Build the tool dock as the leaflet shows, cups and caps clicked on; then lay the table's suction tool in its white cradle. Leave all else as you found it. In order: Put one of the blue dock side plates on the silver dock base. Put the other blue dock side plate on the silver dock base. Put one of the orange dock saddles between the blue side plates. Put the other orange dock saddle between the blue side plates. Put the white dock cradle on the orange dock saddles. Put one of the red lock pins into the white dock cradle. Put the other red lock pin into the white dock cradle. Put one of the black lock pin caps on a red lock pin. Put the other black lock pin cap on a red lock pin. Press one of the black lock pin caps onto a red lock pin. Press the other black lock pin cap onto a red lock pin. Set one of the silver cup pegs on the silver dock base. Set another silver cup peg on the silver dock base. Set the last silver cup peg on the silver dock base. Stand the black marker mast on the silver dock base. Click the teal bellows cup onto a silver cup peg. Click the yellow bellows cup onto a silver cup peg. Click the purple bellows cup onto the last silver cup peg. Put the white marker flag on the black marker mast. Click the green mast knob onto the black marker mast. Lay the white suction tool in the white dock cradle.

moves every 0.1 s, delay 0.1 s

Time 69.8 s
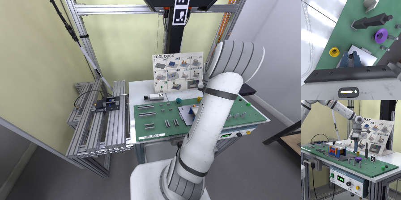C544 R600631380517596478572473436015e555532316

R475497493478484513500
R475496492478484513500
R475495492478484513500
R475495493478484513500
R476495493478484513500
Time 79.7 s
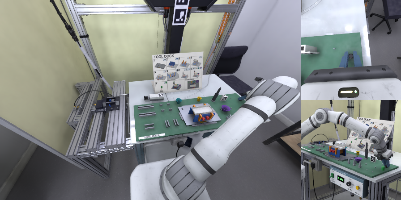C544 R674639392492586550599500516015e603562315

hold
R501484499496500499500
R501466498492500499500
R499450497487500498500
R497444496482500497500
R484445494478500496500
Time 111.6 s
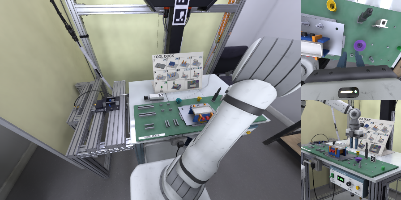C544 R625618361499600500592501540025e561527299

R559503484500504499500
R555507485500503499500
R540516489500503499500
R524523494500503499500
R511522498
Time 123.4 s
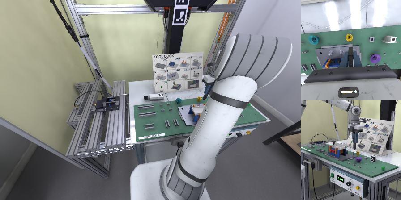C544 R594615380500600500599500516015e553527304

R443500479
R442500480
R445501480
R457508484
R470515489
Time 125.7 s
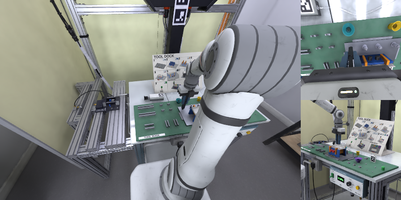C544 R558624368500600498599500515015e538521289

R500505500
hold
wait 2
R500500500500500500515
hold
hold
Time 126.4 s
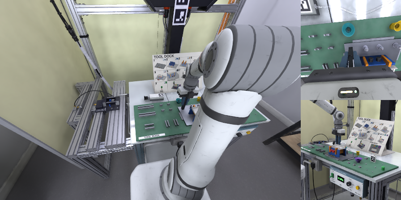C544 R558626368500600498599500515015e539521290

hold
hold
hold
hold
hold
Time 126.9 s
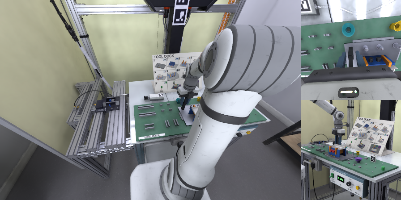C544 R558626368500600498599500515030e539521290

hold
R500486500
R500471500
R500462500
R499462501
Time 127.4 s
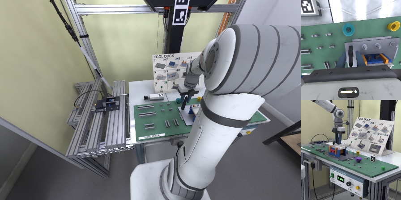C544 R558621368500600498599500515030e538520287

R499470505
R498483511
R497513522
R495539532501500500528
R494547533
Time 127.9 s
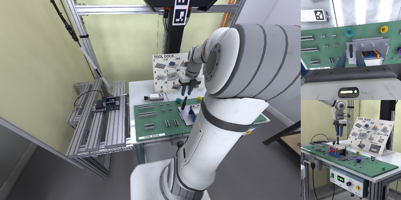C544 R557610373500600498599500515030e538521288

R495540527
R497528518502499500500
R498518511
R499510504
R500506501
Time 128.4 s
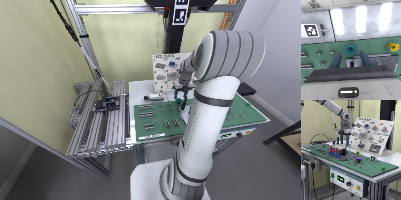C544 R555629385500600500599500516058e540525304

R500503500
hold
R500500500
hold
hold
R500507500
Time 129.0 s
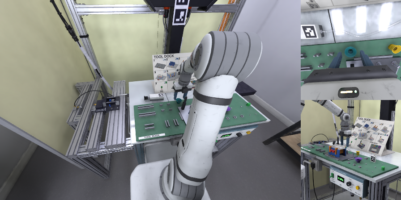C544 R555631386500600500599500516058e540526305

R499513500
R499515499
R500512499
R500507500
R500503500
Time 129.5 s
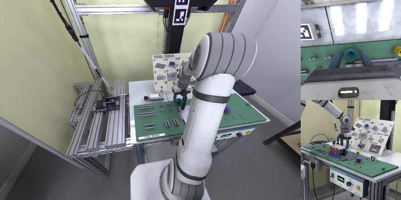C544 R555637385500600500599500516058e540527308

hold
hold
R500500500500500500472
hold
hold
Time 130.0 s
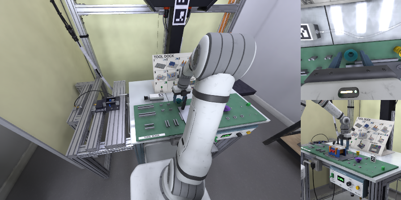C544 R555637385500600500599500516055e540527308

hold
hold
hold
hold
hold
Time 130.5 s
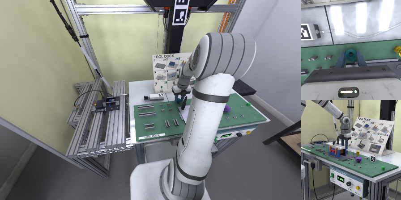C544 R555637385500600500599500516033e540527308

hold
R501485500
R505472498
R522470490
R541478482
R552484478
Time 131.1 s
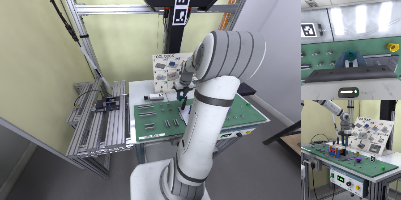C544 R559628384500600500599500516032e541525303

R552487477
R545490480
R535493485
R522500491
R511506495
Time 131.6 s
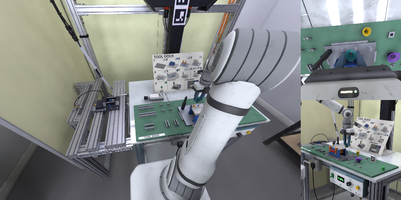C544 R583622373500600500599500516032e546523297

R504508498
R501505500
R500502500
R500501500
hold
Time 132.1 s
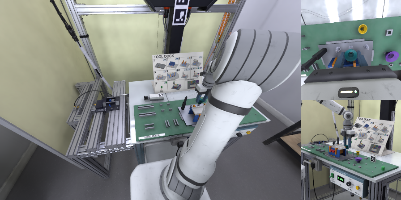C544 R586624372500600500599500516038e547524297

hold
hold
R500502500499500500500
R500504500
R500505500
R500505500
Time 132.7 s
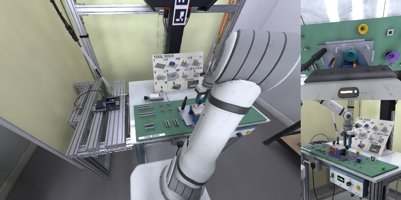C544 R586625372500600499599500516040e548524298

R500506500
R500506500
R500507500
R500508500
R501510500
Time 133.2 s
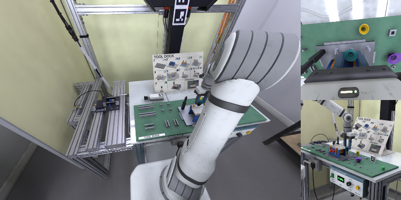C544 R586628372500600499599500516040e548524299

R501512500
R500512500
R500511500499500500500
R500507500
R500504500
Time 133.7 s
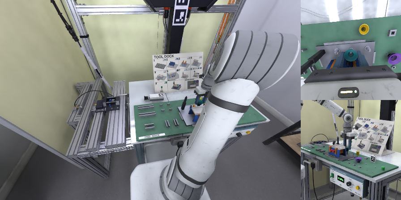C544 R586629372500600500599500516040e549524300

R500502500
R500500500
hold
hold
R500500499500500500510
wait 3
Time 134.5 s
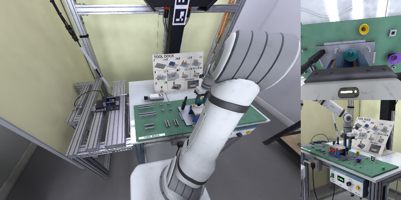C544 R586629372500600499599500516043e548524299

hold
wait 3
R500486501
R502474504
R510481522
R519497541500500500496
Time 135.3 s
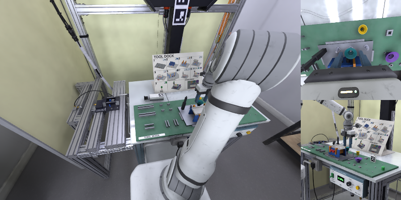C544 R586623373500600499599500516050e548524298

R521512546
R516517536501500500500
R509517520
R504515509
R501511502
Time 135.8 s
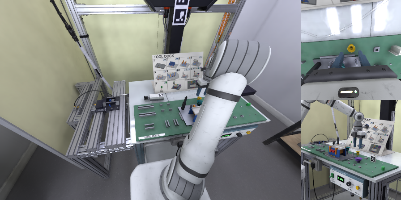C544 R594627390500600499599500516046e555532314

R500507500
hold
hold
hold
hold
hold
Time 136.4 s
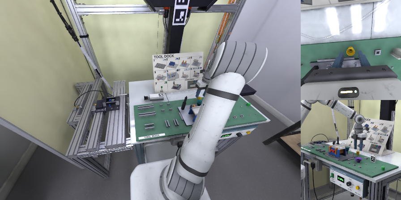C544 R595631391500600500599500516046e556532315

R500507500
R500513499
R500515499
R500512500500501500500
R500507500
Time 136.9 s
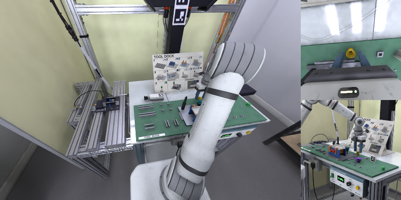C544 R595636391500600500599500516046e557533316

R500503500
hold
R500500500500500500472
R500500500
hold
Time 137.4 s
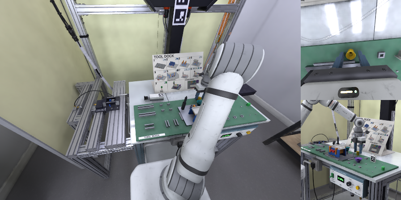C544 R595637391500600500599500515039e557534317

hold
hold
hold
hold
hold
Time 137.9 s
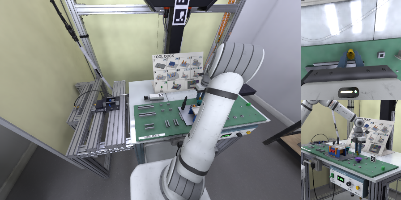C544 R595637391500600500599500515022e557534317

hold
R500485500500497500500
R499469499500492500500
R497454497500486500500
R492449492500481500500
R480460480500478500500
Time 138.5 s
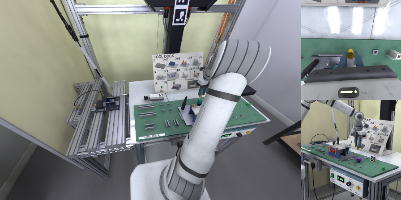C544 R594623390500600500595500530022e555531313

R466476467500478500500
R459492461499478500500
R460504461499479500500
R470517470499481501500
R482523482500485501500
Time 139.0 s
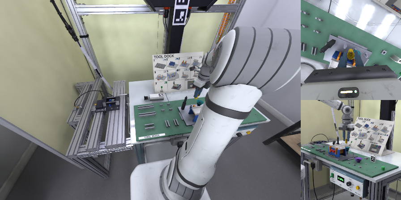C544 R576616373501600500576499565022e544522294

R492522493500490501500
R497516497500494500500
R500510499500496500500
R500506500
hold
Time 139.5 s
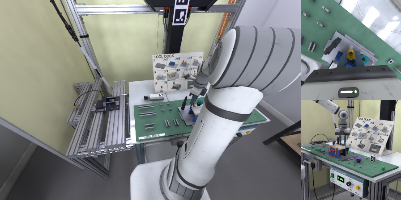C544 R573624370500600500566500575024e542522292

hold
hold
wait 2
R500501500
R500503500501500499500
R500504500
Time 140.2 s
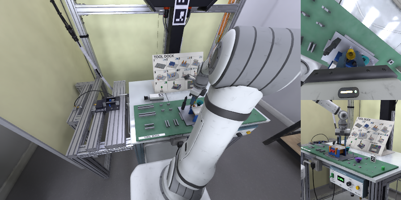C544 R573625370500600500566500575027e542522293

R500504500
R500505500
R500506500
R500507500
R500508500
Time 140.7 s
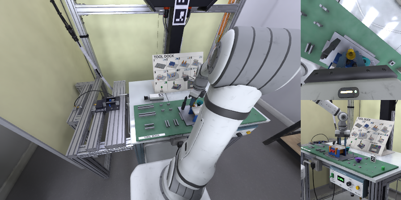C544 R573628370501600501566499575027e543522294

R500510500
R500512500
R500512500
R500511500
R500507500
R500503500
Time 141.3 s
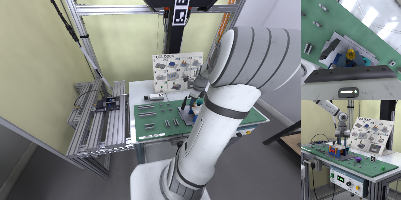C544 R573628370501600502566498575027e543522295

R500501500
R500500500
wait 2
R500500500500500501510
hold
R500500500500500500500
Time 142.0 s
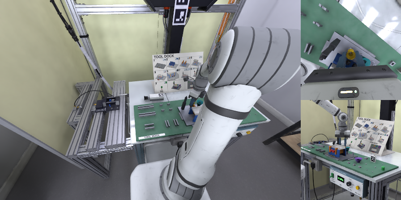C544 R573628370500600501566499575027e543522294

hold
hold
hold
R500487500
R502475499
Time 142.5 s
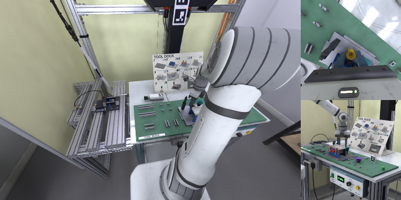C544 R572628370500600501566499575037e543522294

R514470498500503500500
R528475498499506500532
R543485498499508500500
R553495497500508500500
R559500497500507500500
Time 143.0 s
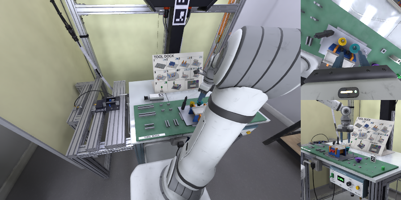C544 R586616369500600500572500569049e544522291

R560500497500507500500
R560500497500508500500
R560502497500508499500
R557510497499508499500
R550518497499508499500
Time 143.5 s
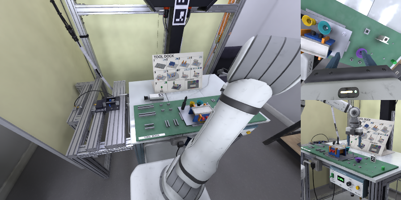C544 R618617367500600501581500558069e558526299

R534525499500507500500
R518528500500506500500
R507523500500504499500
R502515500500502499500
R500509500
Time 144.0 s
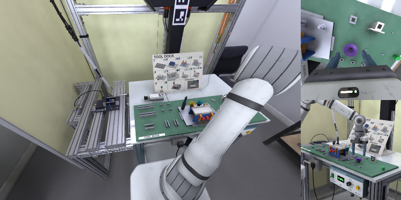C544 R631629366500600500587500550069e569532306

R499506500500501500500
hold
hold
hold
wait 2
R500507500501500500500
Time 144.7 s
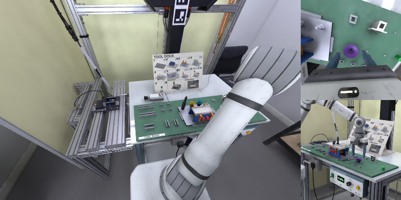C544 R630631366500600500587500549069e570533306

R501514500
R501515500
R500513500
hold
R500502500
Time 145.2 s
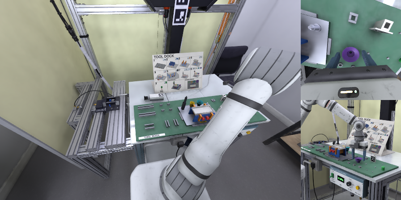C544 R631637366500600500587500549069e571534308

hold
R500500500500500499472
hold
hold
hold
hold
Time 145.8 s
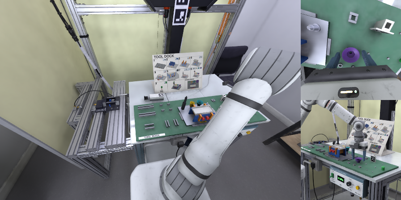C544 R631637366501600501587499549069e571534308

hold
hold
hold
hold
hold
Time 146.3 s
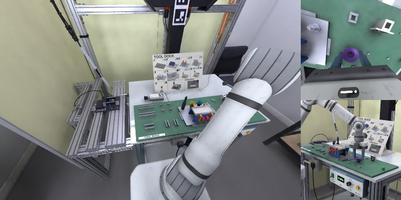C544 R631637366501600501587499549048e571534308

hold
hold
hold
R499487500500498500500
R496474501500495500500
R479471506500490500500
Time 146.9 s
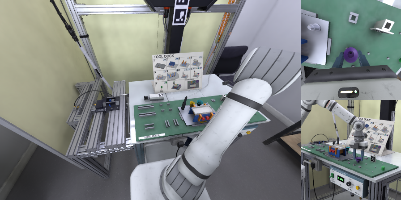C544 R630635366500600500587499549043e571534307

R460478511500487500500
R449483514499486500500
R450485513499486500500
R459490511500488500500
R469494508500491501500
